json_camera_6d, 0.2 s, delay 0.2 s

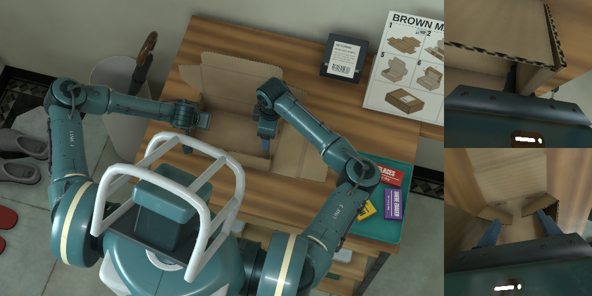R 129 -41 1729, 3 45 89, -25 87 -43, 77. L -72 -82 1825, 15 1 99, -96 -22 15, 9. Base. Camera 1613, -3 -45 -89
{"right": {"position": [0.129, -0.041, 1.729], "rotation": [0.969, 0.205, -0.139, -0.246, 0.870, -0.428], "gripper": 0.077}, "left": {"position": [-0.072, -0.082, 1.825], "rotation": [-0.223, 0.974, 0.028, -0.963, -0.224, 0.148], "gripper": 0.009}, "base": [0.000, 0.000, 0.000]}

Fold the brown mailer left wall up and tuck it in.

{"right": {"position": [0.140, -0.039, 1.720], "rotation": [0.967, 0.212, -0.144, -0.254, 0.868, -0.427], "gripper": 0.067}, "left": {"position": [-0.073, -0.083, 1.827], "rotation": [-0.223, 0.974, 0.038, -0.963, -0.226, 0.146], "gripper": 0.000}, "base": [0.000, 0.000, 0.000]}
